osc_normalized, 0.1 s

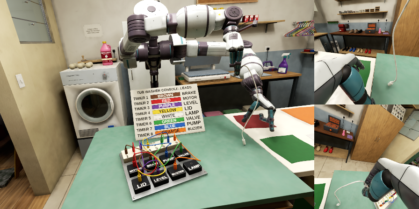R 725 303 388, 5 9 -99, 86 -51 0, 0, tips 22 43 153, 24 69 155, 9 56 79. L 692 469 86, 25 -43 -87, -88 -48 -1, 85, tips 21 13 152, 22 -129 153, 8 -54 93. Base. Camera 1442 -127 536, -93 8 -35, 11 99 -7

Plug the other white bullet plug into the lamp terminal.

[0.000, 0.000, 0.000, 0.000, 0.000, 0.000, 1.00, 0.000, 0.000, 0.000, 0.000, 0.000, 0.000, 0.000, 0.000, 0.000, 0.006, -0.015, -0.006, 0.013, -0.008, 0.007, -0.25, 0.000, -0.041, 0.006, 0.000, 0.019, 0.006, 0.000, 0.000, 0.000, 0.000, 0.000, 0.000]
